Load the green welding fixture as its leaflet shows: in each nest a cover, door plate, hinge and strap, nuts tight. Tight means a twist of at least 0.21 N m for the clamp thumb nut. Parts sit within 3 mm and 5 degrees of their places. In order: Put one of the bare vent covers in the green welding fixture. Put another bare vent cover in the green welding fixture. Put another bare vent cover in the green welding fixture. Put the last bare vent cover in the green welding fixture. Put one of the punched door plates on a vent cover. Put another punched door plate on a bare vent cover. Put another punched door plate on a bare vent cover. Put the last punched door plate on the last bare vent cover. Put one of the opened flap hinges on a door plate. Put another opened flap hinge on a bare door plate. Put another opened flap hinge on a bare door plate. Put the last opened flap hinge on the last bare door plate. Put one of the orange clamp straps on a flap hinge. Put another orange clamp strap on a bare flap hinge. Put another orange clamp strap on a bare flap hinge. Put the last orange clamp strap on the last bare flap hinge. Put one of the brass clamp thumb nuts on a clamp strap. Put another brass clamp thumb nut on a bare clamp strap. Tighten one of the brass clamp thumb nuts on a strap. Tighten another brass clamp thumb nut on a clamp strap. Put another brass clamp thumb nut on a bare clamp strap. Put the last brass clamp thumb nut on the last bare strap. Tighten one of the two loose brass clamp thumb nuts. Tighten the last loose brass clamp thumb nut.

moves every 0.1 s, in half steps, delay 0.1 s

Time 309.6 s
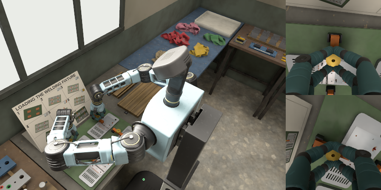C544 R456776473500600500597500474000t519496629i519503629m481505629r481496630e525704502 L424776426500600499561501579000t519506630i519494631m481493630r481506630e441693357

R502498500502668500500 L502498500502668498500
R502498500500668500500 L502498500502668500500
R504498501500668500500 L502498500500668500500e499494506
R504498501500668500500 L504498501500668500500
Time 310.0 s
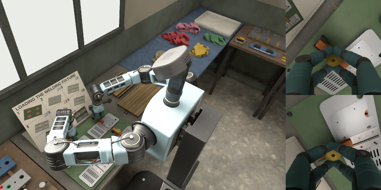C544 R456776473500600500541500409000t519496629i519503629m481505629r481496630e526706501 L424776426500600500600500503000t519506630i519494631m481493630r481506630e441692357

R504498501500668500500 L504498501500668500500
R504498501500660500500 L504498501500660500500
R504498501500618500500 L504498499500618500500
R504498501500570500500 L504498499500570500500
